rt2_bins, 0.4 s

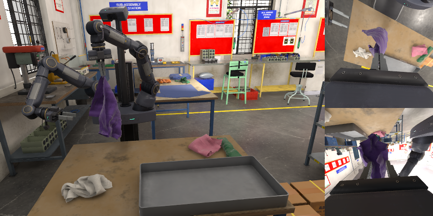R 440 -253 259, 3 98 -17, -100 3 0, 40. L 466 -53 498, 0 5 -100, -31 95 5, 2. Base. Camera 1581 164 665, -95 7 -32, 9 100 -3

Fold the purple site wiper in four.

0 128 128 128 128 128 128 162 128 128 128 129 128 127 255 128 128 128
